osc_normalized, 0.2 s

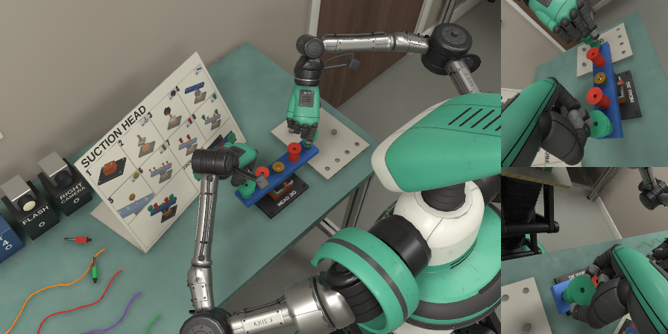R 417 -54 1007, -1 -2 -100, -65 76 -1, 21, tips 14 20 124, 15 68 125, 7 45 62, -10 43 56, -22 42 51. L 423 155 1018, 0 0 -100, -35 94 0, 0, tips 21 -45 81, 18 -48 125, 6 -43 75, -10 -41 66, -22 -39 60. Base. Camera -102 610 2099, 41 -37 -83, -68 -74 -1

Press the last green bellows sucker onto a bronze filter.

[0.002, 0.000, -0.029, 0.000, 0.000, 0.000, 0.87, 0.000, 0.000, 0.000, 0.000, 0.000, 0.000, 0.000, 0.000, 0.000, 0.000, 0.000, 0.000, 0.000, 0.000, 0.000, -0.003, -0.003, -0.030, 0.000, 0.000, 0.000, 1.00, 0.000, 0.000, 0.000, 0.000, 0.000, 0.000, 0.000, 0.000, 0.000, 0.000, 0.000, 0.000, 0.000, 0.000, 0.000, 0.000, 0.000, 0.000]
